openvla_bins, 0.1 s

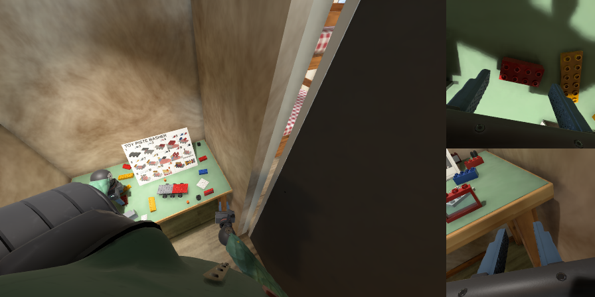R 4 354 943, -8 -44 90, 100 -1 8, 35. L -623 297 910, 0 70 71, -50 -62 61, 80. Base. Head 25 45. Camera 912, 0 -70 -71

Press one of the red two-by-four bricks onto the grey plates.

128 128 128 128 128 128 80 128 128 128 128 128 128 185 128 128 128 128 128
